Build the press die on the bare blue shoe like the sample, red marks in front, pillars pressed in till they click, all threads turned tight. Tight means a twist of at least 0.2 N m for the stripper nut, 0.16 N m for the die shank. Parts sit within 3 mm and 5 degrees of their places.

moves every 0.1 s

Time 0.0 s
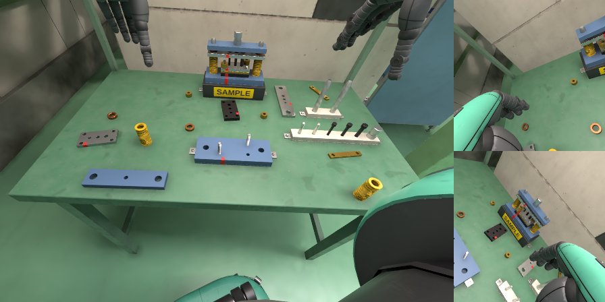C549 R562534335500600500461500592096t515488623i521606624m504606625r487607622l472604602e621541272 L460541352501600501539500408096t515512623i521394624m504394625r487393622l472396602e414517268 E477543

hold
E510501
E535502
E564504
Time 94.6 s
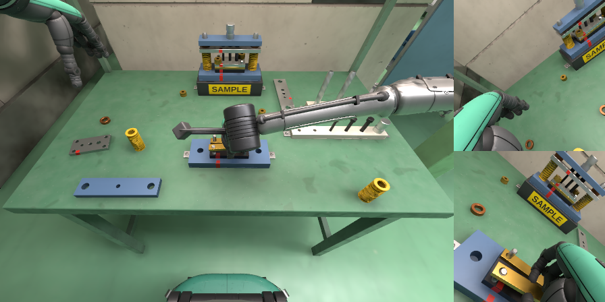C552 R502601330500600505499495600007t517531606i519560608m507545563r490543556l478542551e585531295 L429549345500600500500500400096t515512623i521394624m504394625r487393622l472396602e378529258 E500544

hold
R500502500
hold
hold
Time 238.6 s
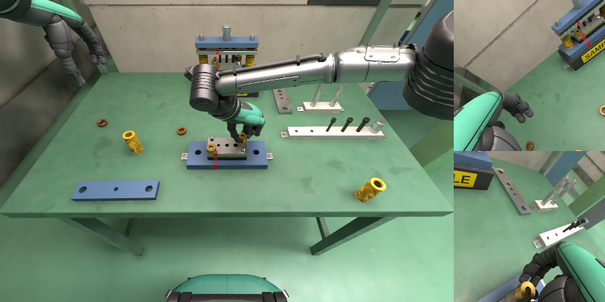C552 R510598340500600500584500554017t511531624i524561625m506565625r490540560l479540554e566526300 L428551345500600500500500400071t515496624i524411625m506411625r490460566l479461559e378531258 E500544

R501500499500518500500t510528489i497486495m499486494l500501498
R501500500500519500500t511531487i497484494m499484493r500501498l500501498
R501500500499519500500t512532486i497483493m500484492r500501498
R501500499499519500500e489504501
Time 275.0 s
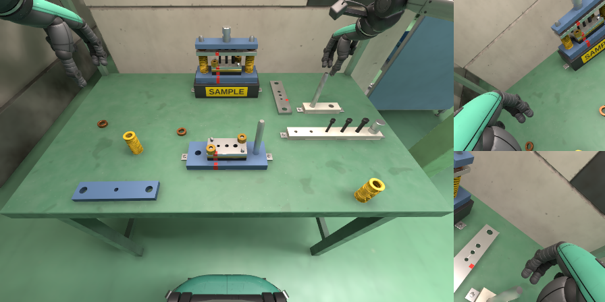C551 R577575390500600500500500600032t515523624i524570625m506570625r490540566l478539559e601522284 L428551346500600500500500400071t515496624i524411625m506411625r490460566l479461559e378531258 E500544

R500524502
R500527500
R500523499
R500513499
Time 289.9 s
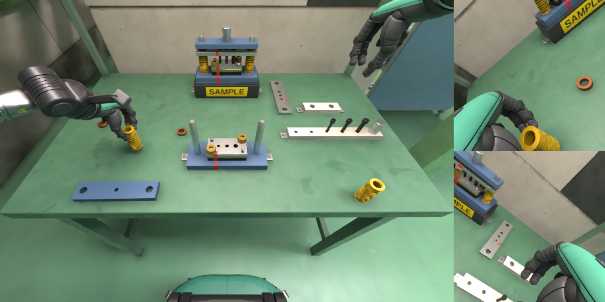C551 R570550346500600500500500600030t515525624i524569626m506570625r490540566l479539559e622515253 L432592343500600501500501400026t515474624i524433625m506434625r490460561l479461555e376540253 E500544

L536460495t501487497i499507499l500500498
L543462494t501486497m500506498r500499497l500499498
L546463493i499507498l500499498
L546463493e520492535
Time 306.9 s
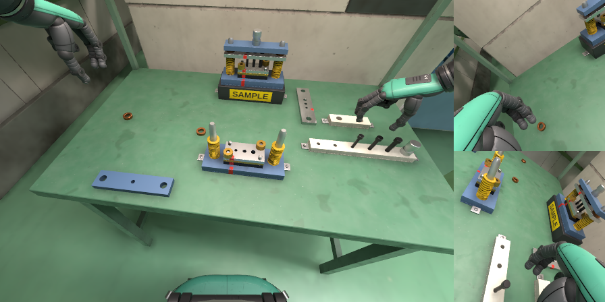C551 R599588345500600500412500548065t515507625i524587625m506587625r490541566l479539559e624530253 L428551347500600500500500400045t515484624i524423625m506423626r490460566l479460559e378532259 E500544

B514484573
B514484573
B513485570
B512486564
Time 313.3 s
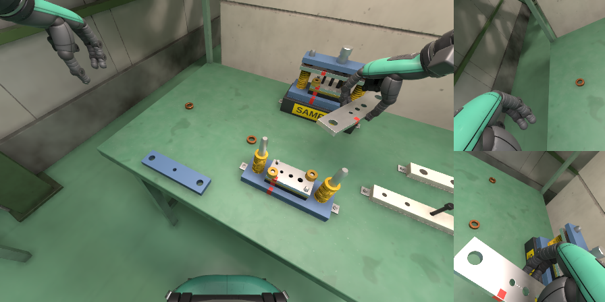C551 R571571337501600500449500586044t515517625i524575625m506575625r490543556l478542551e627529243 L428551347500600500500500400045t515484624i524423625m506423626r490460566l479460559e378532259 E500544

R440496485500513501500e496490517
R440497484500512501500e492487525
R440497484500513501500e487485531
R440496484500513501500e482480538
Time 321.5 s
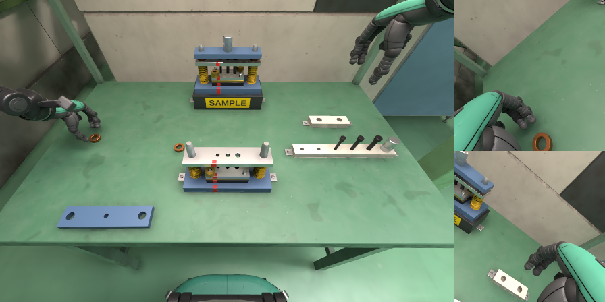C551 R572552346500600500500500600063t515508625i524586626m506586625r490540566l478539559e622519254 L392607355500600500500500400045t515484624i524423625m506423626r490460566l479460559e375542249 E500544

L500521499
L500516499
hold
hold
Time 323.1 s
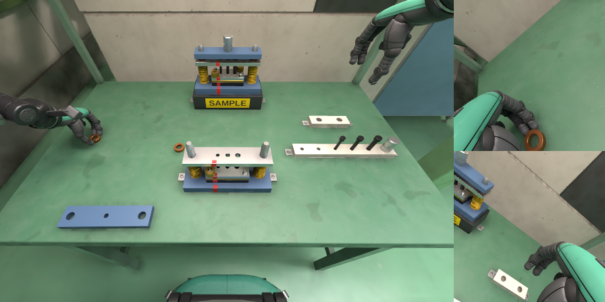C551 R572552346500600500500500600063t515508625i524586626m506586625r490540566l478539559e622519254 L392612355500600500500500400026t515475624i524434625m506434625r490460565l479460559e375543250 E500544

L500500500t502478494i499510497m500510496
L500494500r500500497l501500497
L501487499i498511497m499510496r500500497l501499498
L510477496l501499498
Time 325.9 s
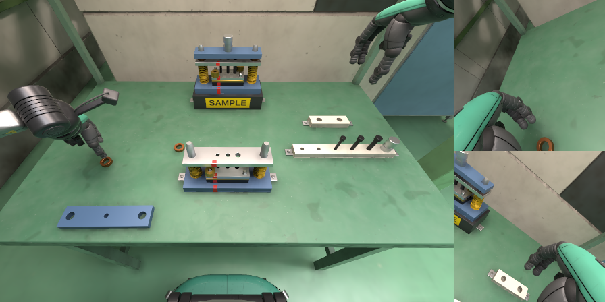C551 R572552346500600500500500600063t515508625i524586626m506586625r490540566l478539559e622519254 L413599332500600501564500423046t515483624i524423626m506423625r490460566l479461559e374539246 E500544

L490522498500486501500
L497519499
L500512499
hold
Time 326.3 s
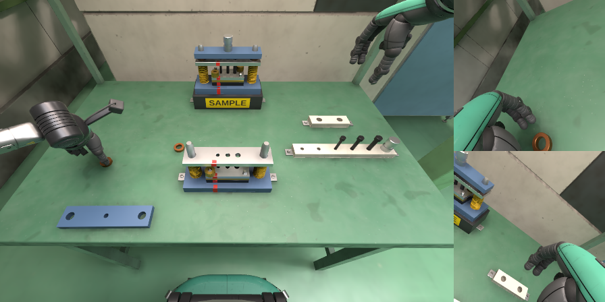C551 R572552346500600500500500600063t515508625i524586626m506586625r490540566l478539559e622519254 L411606331500600500570500429046t515483624i524423626m506423625r490460566l479461559e375542248 E500544

hold
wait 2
L499502500499500500500
L498505500
L498514500
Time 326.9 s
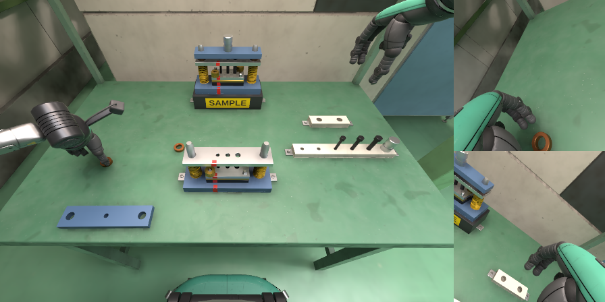C551 R572552346500600500500500600063t515508625i524586626m506586625r490540566l478539559e622519254 L411607331500600499570500429046t515483624i524423626m506423625r490460566l479461559e375542248 E500544

L499521500
L500516499
hold
hold
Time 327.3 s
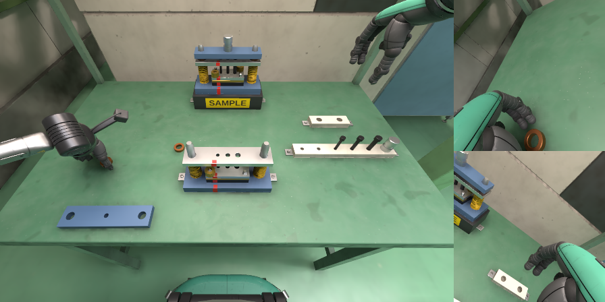C551 R572552346500600500500500600063t515508625i524586626m506586625r490540566l478539559e622519254 L410612332500600500570500429045t515483624i523423625m506423625r490460566l479461559e375544249 E500544

Lt500495500i500505500m500505500
hold
Lt500495500m500505500
Lt500496500i500506500m500505500
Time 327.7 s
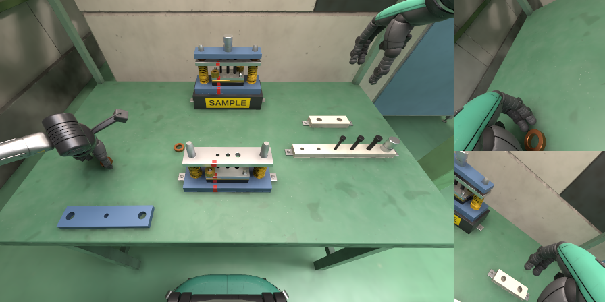C551 R572552346500600500500500600063t515508625i524586626m506586625r490540566l478539559e622519254 L410612332499600500570501429038t515479624i524425626m506428625r490460566l479461559e375544249 E500544

Lt500496500i500506500m500505500
Lt500496500i500506500m500505500
Lt500496500i500506500m500505500
Lt500498500i500507500m500505500
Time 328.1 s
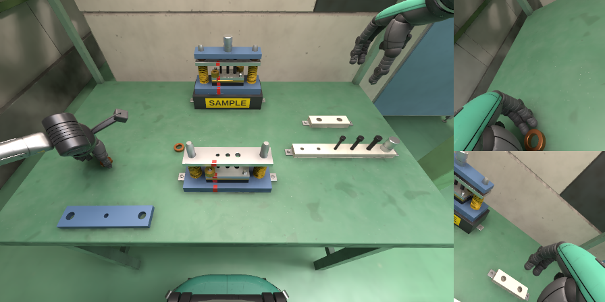C551 R572552346500600500500500600063t515508625i524586626m506586625r490540566l478539559e622519254 L410612332499600500570501429029t515476625i524430626m506433626r490460566l479461559e375544249 E500544

Lt500501500i500507500m500500499
Li500508499
Li500508499
Lt500498499i500503499
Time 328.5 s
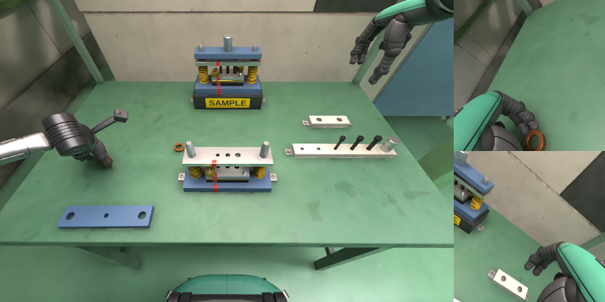C551 R572552346500600500500500600063t515508625i524586626m506586625r490540566l478539559e622519254 L410612332499600500570501429028t515477625i524436626m506433625r490460566l479461559e375544249 E500544

Lt501489498i499504499m500503500r500500499l500500499
Lt501481496i498507498m499507498r500500497l500500497
Lt502478494i498511497m499509497l501500497
Li498512496r500500497
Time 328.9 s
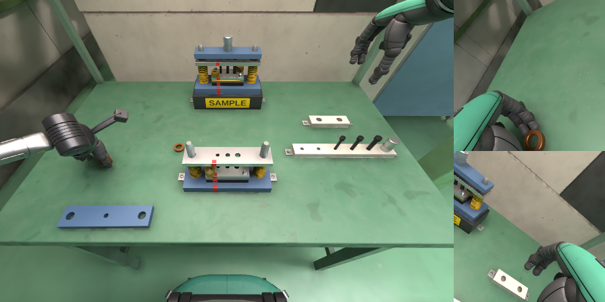C551 R572552346500600500500500600063t515508625i524586626m506586625r490540566l478539559e622519254 L410612332500600500570501429024t515474624i524436626m506434625r490460563l479461557e375544249 E500544

L500499499i498513496m500510496r500500497l501499498
L500492499l500500498
L505481499500503499500r500500497l500500498
L516470498500507499500m500509497r500500497l500500498
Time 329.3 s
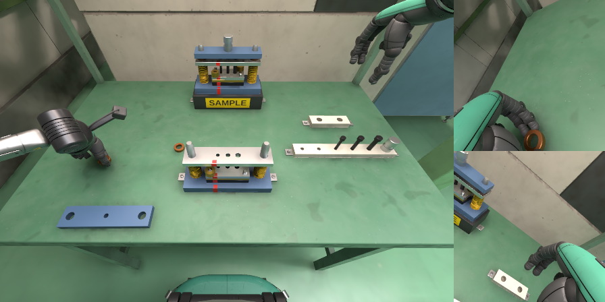C551 R572552346500600500500500600063t515508625i524586626m506586625r490540566l478539559e622519253 L411609331500600500569500428023t515474624i524436626m506435625r490460560l479461555e375543248 E500544

L530465495500511500500
L543465492500515500500t502480494r500499498l500499498
L550468491499516500500
L553469491499516500500e507499522
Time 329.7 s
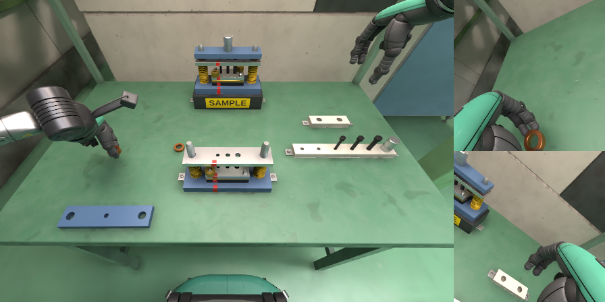C551 R572552346500600500500500600063t515508625i524586626m506586625r490540566l478539559e622519254 L428594328500600500553500415024t515474624i524436626m506435625r490460558l479460552e376542252 E500544

L553469491500516500500r499499499l500499499
L553469491500516500500
L553470491500516500500
L553470491500516499500r500499499
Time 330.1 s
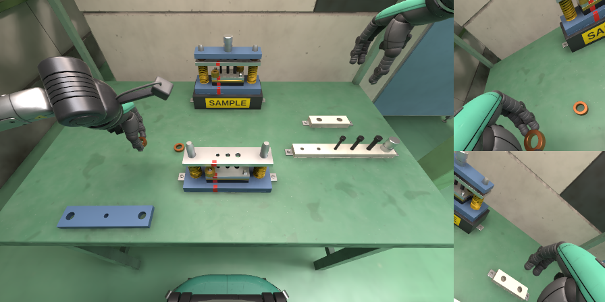C551 R572552346500600500500500600063t515508625i524586626m506586625r490540566l478539559e622519254 L448583325500600500535500406023t515474624i524436626m506435625r490459557l478459551e382542264 E500544

L553470491499517499500
L553471491499517500500
L547479492500516500500
L538492493500514499500
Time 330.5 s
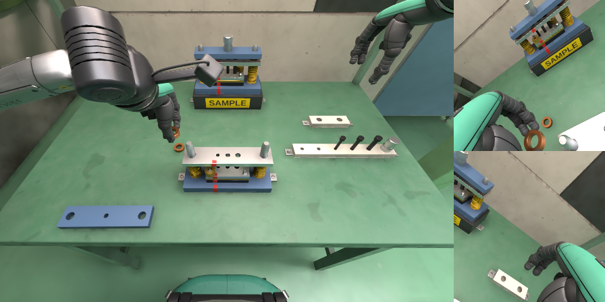C551 R572552346500600500500500600063t515508625i524586626m506586625r490540566l478539559e622519254 L473570320499600499508500400023t515474624i524436626m506435625r490458556l478459551e393541279 E500544

L524503495500510499500
L510509498
L501509499
hold
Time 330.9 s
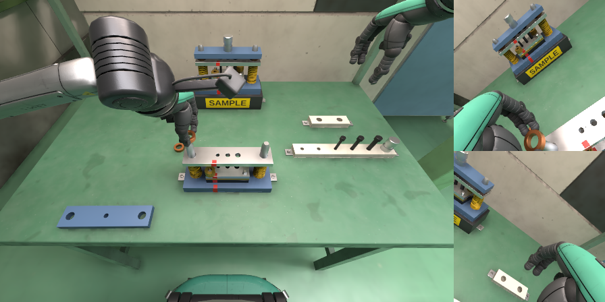C551 R572552346500600500500500600063t515508625i524586626m506586625r490540566l478539559e622519254 L479572319500600499499499400023t515474624i524436626m506435625r490458556l478459551e396542282 E500544

L500501500
hold
hold
L500505499502500500500
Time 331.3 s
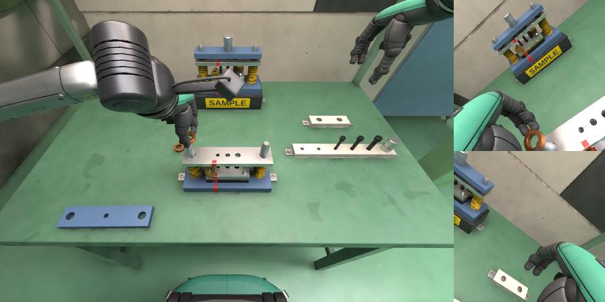C551 R572552346500600500500500600063t515508625i524586626m506586625r490540566l478539559e622519254 L479573319500600499499499400023t515474624i524436626m506435625r490458556l478459551e396543282 E500544

L500512498504500501500
L500514498
L500514499
L500518499
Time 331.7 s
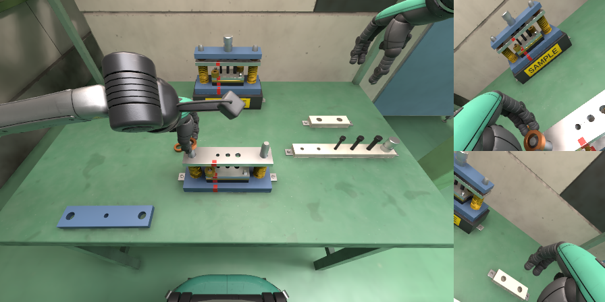C551 R572552346500600500500500600063t515508625i524586626m506586625r490540566l478539559e622519254 L479578319499600503499503400023t515474624i524436626m506435625r490458556l478459551e396545281 E500544

L500521500
L500518500
L500512500
L500506500
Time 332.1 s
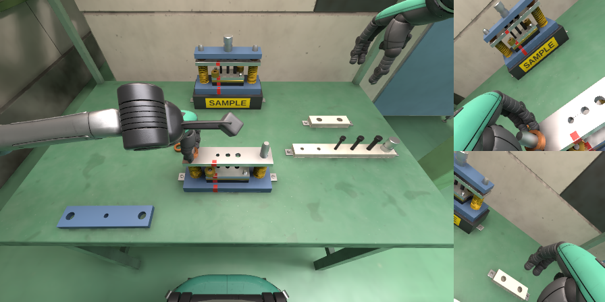C551 R572552346500600500500500600063t515508625i524586626m506586625r490540566l478539559e622519254 L479586319499600503499503400024t515474624i524436626m506435625r490458556l478459551e395548280 E500544

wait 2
Lm500510496r500499499
Lt502485496i498509497m500507497
Lt501495499i499503499m500503499r500499500
L500500500t500501500i500499500m500499500r500501500
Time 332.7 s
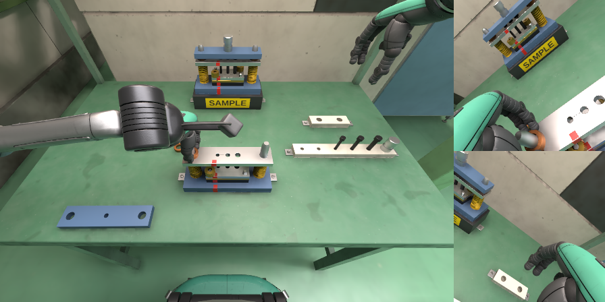C551 R572552346500600500500500600063t515508625i524586626m506586625r490540566l478539559e622519254 L479586319499600503499503400024t515475624i524436626m506435625r490457556l478459551e395548280 E500544

Lt500501500i500499500m500499500
L500498500t500501500i500498500m500498500
L500490499t500502500i500498500m500498500
L500480500t500505500i500493500m500494500r500500502l500501501
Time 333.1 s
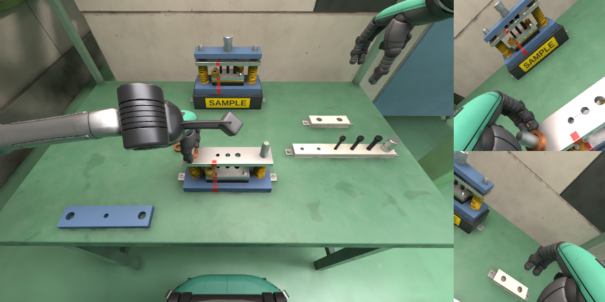C551 R572552346500600500500500600063t515508625i524586626m506586625r490540566l478539559e622519254 L479584319499600503499503400029t514477624i524434626m506432625r490458556l478459551e395547280 E500544

L500468500t500509500i500489500m500491500r500500504l501502503
L498462501t500506500m500492500r500499505l501502505
L487475504500497500500r500501506
L474496509499493500500t501500500r500500504
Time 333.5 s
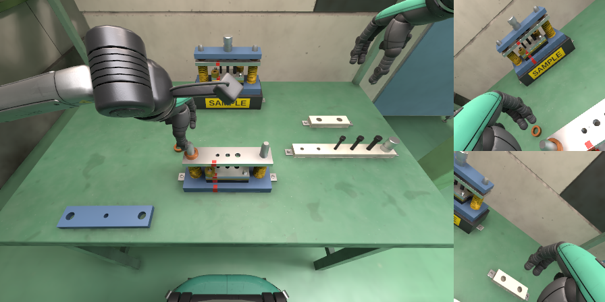C551 R572552346500600500500500600063t515508625i524586626m506586625r490540566l478539559e622519254 L477572320499600503501503400046t514484624i524423626m506423625r490458562l479461556e394542281 E500544

L465517514499492500500l500500502
L465529518499492499500r500500502
L473535525500492499500l500500502
L483537531500493500500l500500502
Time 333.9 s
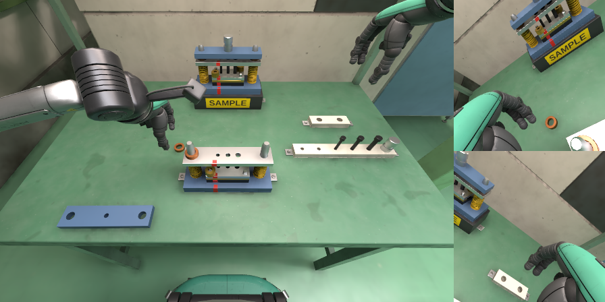C551 R572551346500600500500500600063t515508625i524586626m506586625r490540566l478539559e623519254 L464582328500600502513502401046t515484624i524423626m506423625r490459565l479461558e387544272 E500544

L493537537500493500500r500501501
L501536538499493500500
L503535530500494500500
L503533520500495500500
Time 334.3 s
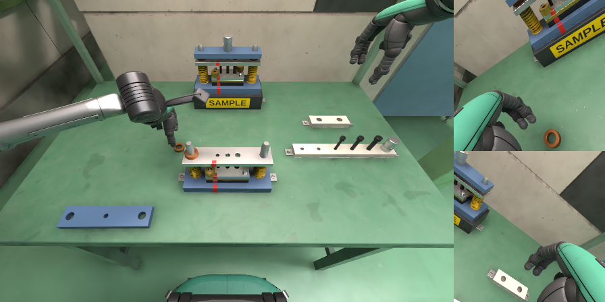C551 R572552346500600500500500600063t515508625i524586626m506586625r490540566l478539559e622519254 L462596341500600500522500402046t515484624i524423626m506423625r490460566l478461559e392550276 E500544

L502527510501497500500
L502518503
L501509500
hold
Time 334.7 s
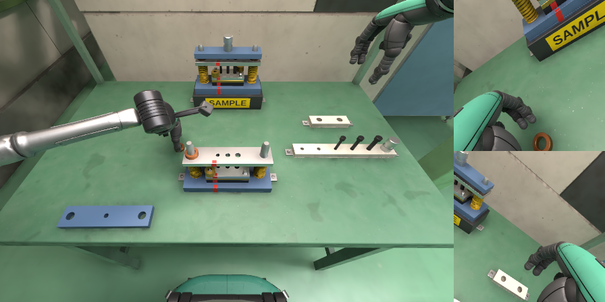C551 R572552346500600500500500600063t515508625i524586626m506586625r490540566l478539559e622519254 L463606345500600500525500403046t515484624i524423626m506423625r490460566l478461559e395554277 E500544

hold
L500501499
L499503499499499500500
L499509499
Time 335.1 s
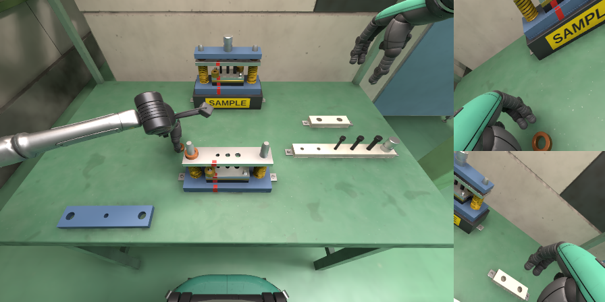C551 R572552346500600500500500600063t515508625i524586626m506586625r490540566l478539559e622519254 L462607345500600500526500403046t515484624i524423626m506423625r490460566l478461559e395554277 E500544

L500513499
L500514499
L500511500
hold
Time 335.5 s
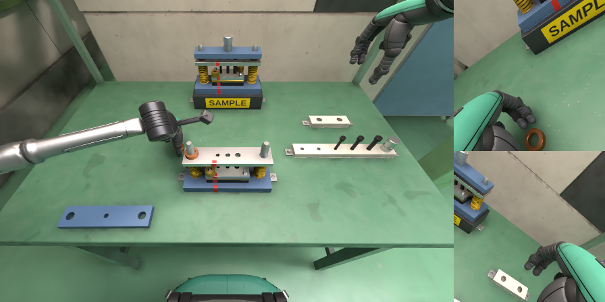C551 R572552346500600500500500600063t515508625i524586626m506586625r490540566l478539559e622519254 L462612345500600500526500403046t515484624i524423626m506423625r490460566l478461559e395556277 E500544

L500502499
Li500499500
hold
Lt500497500i500503500m500502500
Lt500495500i500505500m500505500
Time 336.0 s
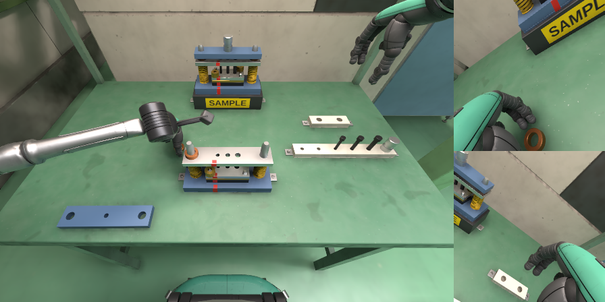C551 R572552346500600500500500600063t515508625i524586626m506586625r490540566l478539559e622519254 L462612345500600500526500403044t515482624i524423626m506424625r490460566l478461559e395556277 E500544

hold
Lt500496500i500506500m500505500
Lt500496500i500506500m500505500
L500502499i500506500m500505500
